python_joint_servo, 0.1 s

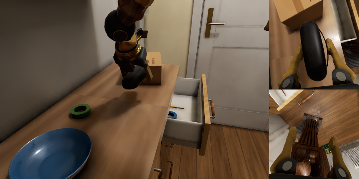R joints 131 11 74 102 128 78 -100, 365 12 409, 0 0 -100, 0 -100 0, 100. L joints 138 35 -17 84 34 -43 -106, 531 454 273, 41 -39 -82, -69 -72 0, 68. Torso joints 427. Camera 60 688 486, 81 -38 -45, -45 -89 -4
right.servo_j([2.285, 0.195, 1.289, 1.772, 2.232, 1.355, -1.741])
right.gripper.move(0.100)
left.servo_j([2.404, 0.608, -0.294, 1.459, 0.595, -0.755, -1.852])
left.gripper.move(0.068)
torso.move(0.427)

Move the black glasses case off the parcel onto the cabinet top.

right.servo_j([2.286, 0.195, 1.289, 1.773, 2.232, 1.355, -1.741])
left.servo_j([2.423, 0.724, -0.339, 1.516, 0.568, -0.716, -1.972])
left.gripper.move(0.059)
